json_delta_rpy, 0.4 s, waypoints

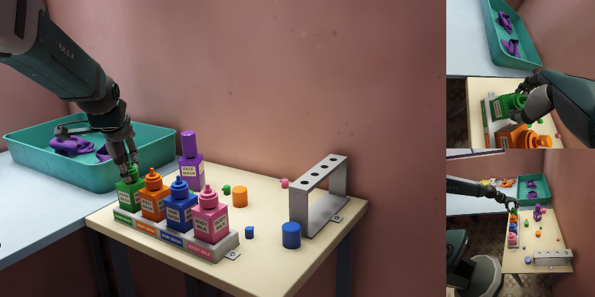R 507 305 913, 7 -7 -100, 76 65 1, 38, tips 14 21 124, 25 74 126, 7 73 124. Base. Camera 7 -395 1269, 71 61 -35, 63 -78 -7

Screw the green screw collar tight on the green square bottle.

{"arm": {"position": {"x": -2.9, "y": 1.3, "z": -1.0}, "rotation": {"roll": -21.7, "pitch": -16.8, "yaw": 34.3}, "thumb": {"thumb_x": 1.0, "thumb_y": -1.0, "thumb_z": 0.0}, "index": {"index_x": -1.0, "index_y": 0.3, "index_z": 0.0}, "middle": {"middle_x": -0.1, "middle_y": 0.0, "middle_z": 1.0}}, "base": {"forward": 0.1, "left": 0.0, "turn_left": 0.0}}
